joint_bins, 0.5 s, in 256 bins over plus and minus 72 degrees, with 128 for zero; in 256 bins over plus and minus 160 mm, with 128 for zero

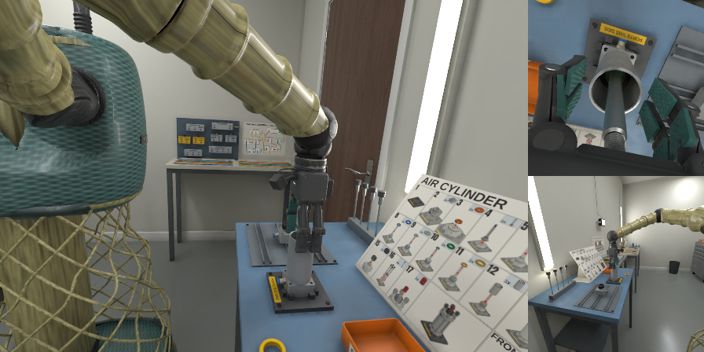R joints 126 65 42 115 97 71 -136, 638 -403 138, 0 0 -100, 2 100 0, 73. Torso joints 711. Base. Camera 471 -862 376, 16 96 -22, 99 -15 6

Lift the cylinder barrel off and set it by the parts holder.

128 128 128 128 128 128 128 100 128 128 128 128
